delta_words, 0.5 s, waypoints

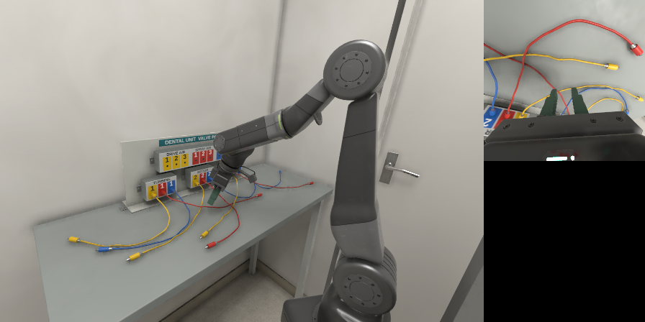R -73 376 691, -36 93 7, -18 1 -98, 27. Base. Camera 1298, 2 31 95, 100 -8 0

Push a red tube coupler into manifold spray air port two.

R right 30 down 10 near 110 ccw 22 tipright 3 B500500500
